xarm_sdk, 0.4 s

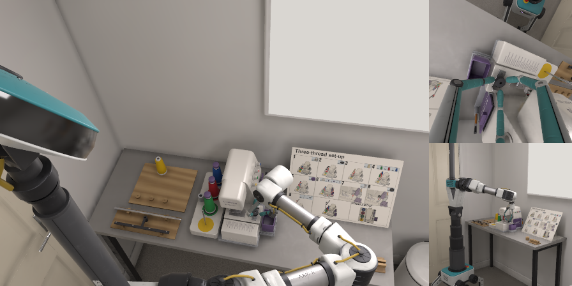R 511 -285 887, 12 27 -96, 31 90 29, 31, tips 0 -22 199, 19 11 199, -19 11 199. Base. Camera -278 -298 2281, 63 11 -77, 7 -99 -9
arm.set_servo_cartesian([511.0, -284.8, 886.7, 163.0, 1.3, 160.4])
arm.set_gripper_position(151)
arm.move_thumb(0.0, -22.2, 199.0)
arm.move_index(18.5, 11.1, 198.9)
arm.move_middle(-19.3, 10.8, 199.3)
base.move(0.0, 0.0, 0.0)

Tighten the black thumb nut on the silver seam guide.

arm.set_servo_cartesian([512.0, -281.2, 876.8, 168.0, 12.0, 201.1])
arm.move_thumb(0.0, -22.4, 199.1)
arm.move_index(17.8, 10.9, 199.5)
arm.move_middle(-19.3, 10.9, 199.3)
base.move(-0.1, 0.1, 0.0)
